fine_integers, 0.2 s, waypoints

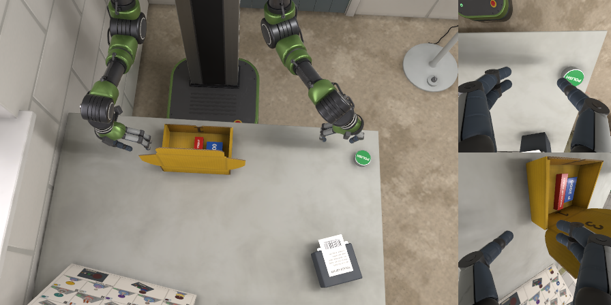R 537 -182 121, 13 57 -81, -2 82 57, 69, tips 0 -44 144, 12 42 145, -12 42 145. L 472 471 103, 0 -1 -100, 12 99 -1, 74, tips 0 46 145, 12 -45 147, -12 -45 147. Base. Camera 967 145 1435, -31 -2 -95, -5 100 -1
53740,-18167,12067,289,28700,9038,6883,0,-4369,14367,1151,4218,14458,-1152,4229,14467,47241,47118,10293,-1960,-31351,186,7389,0,4601,14538,1152,-4502,14673,-1152,-4493,14664,0,0,0

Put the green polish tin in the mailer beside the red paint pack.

53721,-18169,12069,288,28703,9041,6864,0,-4401,14322,1151,4192,14452,-1151,4192,14473,50105,54416,7498,2148,-31334,55,7418,0,4650,14537,1151,-4537,14674,-1151,-4489,14587,-2,9,3
